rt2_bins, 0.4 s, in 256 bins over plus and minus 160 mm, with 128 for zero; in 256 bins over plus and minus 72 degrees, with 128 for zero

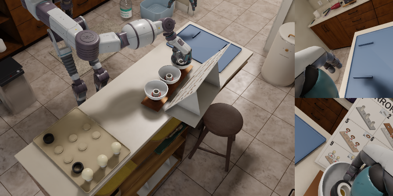R 688 356 90, 0 -1 -100, 94 35 0, 37, tips 20 19 153, 22 95 155, 9 56 78. L 382 613 194, 0 0 -100, -71 -71 0, 119, tips 22 22 148, 30 -138 149, 6 -138 150. Camera 1557 -551 1267, -50 38 -78, 60 80 0

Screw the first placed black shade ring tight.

0 128 128 128 128 128 141 173 129 129 128 128 128 128 128 128 132 128 128 128 128 128 128 0 128 128 128 128 128 128 128 128 128
